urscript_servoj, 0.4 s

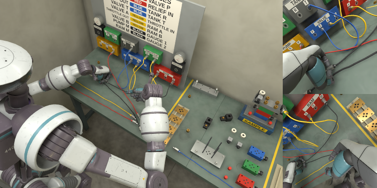R joints 40 47 -19 119 75 -87 108, 578 -162 969, -15 90 -41, 39 -33 -86, 16, tips 22 33 153, 23 83 155, 9 54 93. L joints 38 31 -32 111 18 -73 31, 672 141 800, 3 -2 -100, -99 15 -3, 3, tips 24 -39 133, 28 -71 135, 8 -54 90. Torso joints 501. Base. Camera -68 -651 2067, 50 32 -80, 56 -83 2
servoj([0.6916, 0.8164, -0.3396, 2.0719, 1.3173, -1.5251, 1.8919]) # right
rq_move(221) # right
set_thumb([0.022, 0.033, 0.153]) # right
set_index([0.023, 0.083, 0.155]) # right
set_middle([0.009, 0.054, 0.093]) # right
servoj([0.6585, 0.5361, -0.5553, 1.9354, 0.3109, -1.2709, 0.5343]) # left
rq_move(248) # left
set_thumb([0.024, -0.039, 0.133]) # left
set_index([0.028, -0.071, 0.135]) # left
set_middle([0.008, -0.054, 0.090]) # left
set_torso([0.501])
set_base([0.000, 0.000, 0.0000])

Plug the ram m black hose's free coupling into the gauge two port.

servoj([0.6916, 0.8168, -0.3391, 2.0729, 1.3176, -1.5252, 1.8925]) # right
servoj([0.6688, 0.5406, -0.5476, 1.9607, 0.3211, -1.3015, 0.5357]) # left
rq_move(255) # left
set_thumb([0.024, -0.042, 0.132]) # left
set_index([0.027, -0.068, 0.134]) # left
set_middle([0.008, -0.054, 0.087]) # left
set_base([0.000, 0.000, -0.0001])
